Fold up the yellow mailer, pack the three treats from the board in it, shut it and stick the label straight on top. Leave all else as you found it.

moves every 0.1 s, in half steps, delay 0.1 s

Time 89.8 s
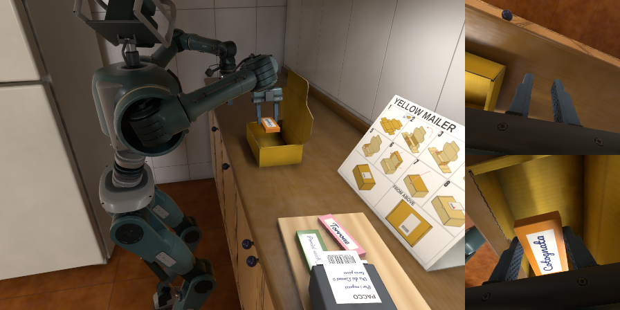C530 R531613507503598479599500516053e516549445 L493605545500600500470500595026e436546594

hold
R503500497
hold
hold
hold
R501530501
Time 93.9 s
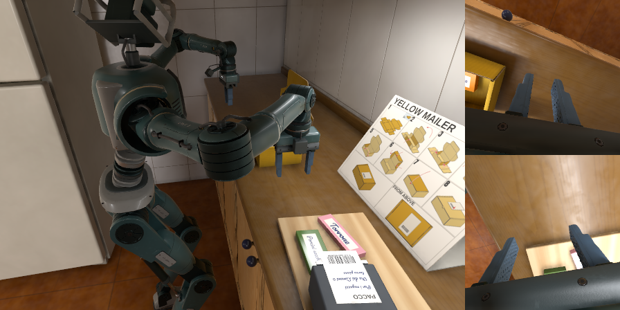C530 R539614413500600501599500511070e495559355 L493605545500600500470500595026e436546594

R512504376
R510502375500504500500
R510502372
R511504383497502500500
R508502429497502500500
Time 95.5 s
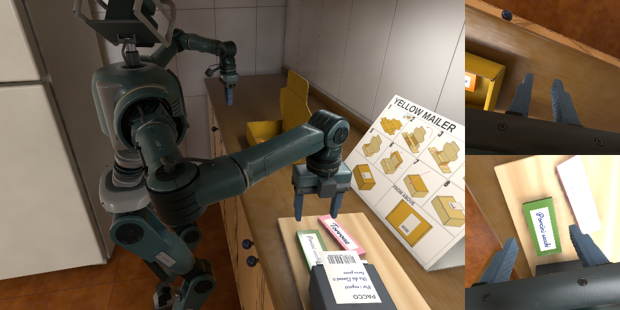C530 R543617372500600500600500507070e474571342 L493605545500600500470500595026e436546594

R497578465
R499570477
R499558489
R501544496
R501524501
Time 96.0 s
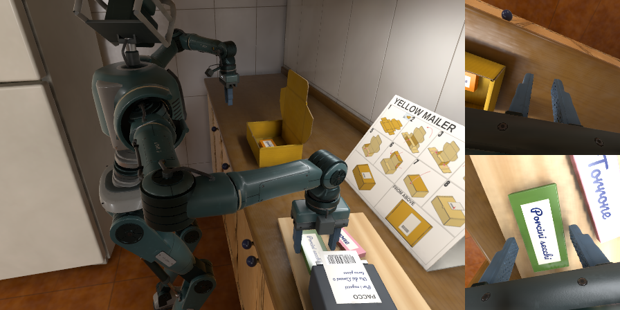C530 R542635366499600500600501507070e472573341 L493605545500600500470500595026e436546594

R501508501
hold
R500500500500502500497
hold
R500498500500500500497
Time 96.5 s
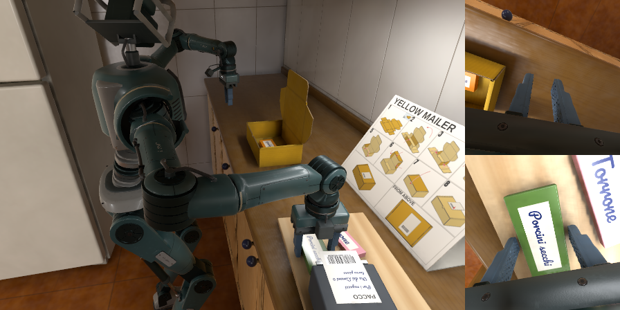C530 R542636367499600500600501506067e472573342 L493605545500600500470500595026e436546594

hold
R500500500500500500497
hold
R500500500500500500497
hold
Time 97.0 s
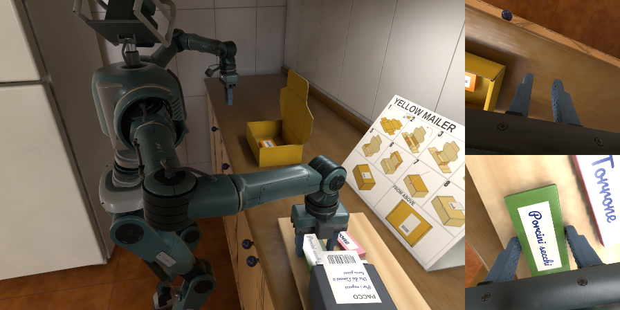C530 R542636367499600500600501507058e472573342 L493605545500600500470500595026e436546594

R500500500500500500497
hold
R500500500500500500497
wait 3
R499478501
R499454507
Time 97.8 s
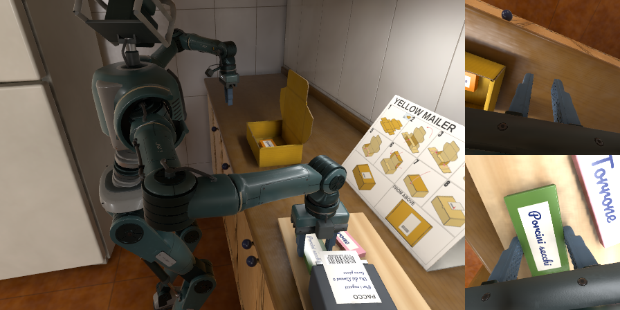C530 R542636367499600500600501507055e472573342 L493605545500600500470500595026e436546594

R499438516
R500432524
R499426531
R498428541500498500500
R495454571
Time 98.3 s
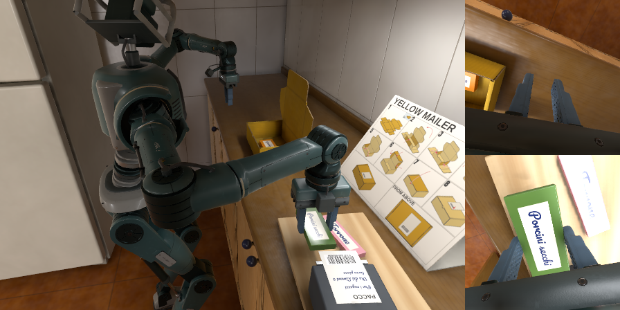C530 R542619372500600500600500506055e473571342 L493605545500600500470500595026e436546594

R491480602500498500500
R489496617
R491498621501498501500
R491500618501496501500e561466536
R491500618e565466542
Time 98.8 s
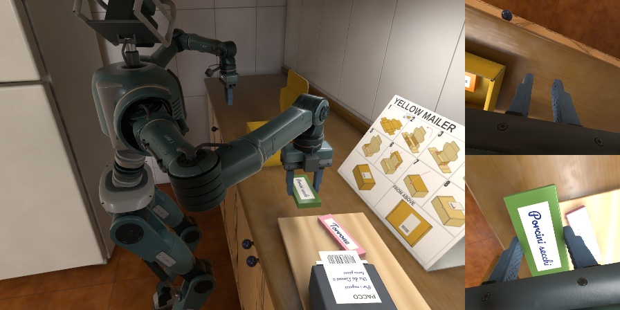C530 R540613398500600500600500508055e485567347 L493605545500600500470500595026e436546594

R491496618500498500500e568468550
R489498620501498501500e571470561
R494498618501496501500e569474567
R492498617e568474580
R492498617501498499500e561474585
